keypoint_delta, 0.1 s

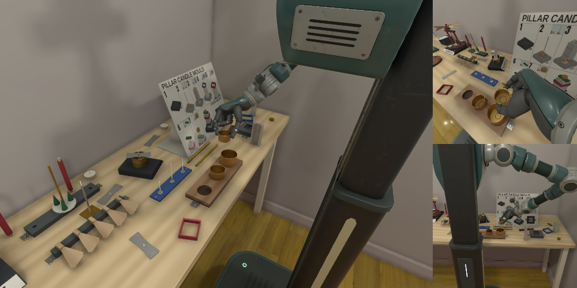R 50 412 697, -17 76 -62, -97 0 26, 24, tips 15 19 124, 15 70 125, 6 45 63, -10 42 56, -22 42 51. Base. Camera 530, 3 55 84, 100 -5 0

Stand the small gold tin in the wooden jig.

R479503461500501503528501490t501513498i502488497m500499501r500500500l500500500
